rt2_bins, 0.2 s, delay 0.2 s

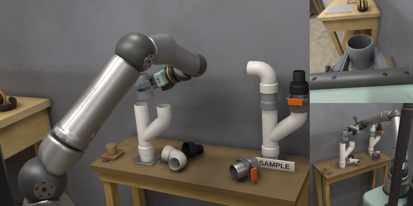R 599 47 1059, 0 94 -33, 100 0 2, 49. Base. Camera -580 -723 1431, 81 50 -30, 49 -86 -11

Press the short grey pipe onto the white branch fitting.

0 127 131 126 130 130 127 165 128 128 128
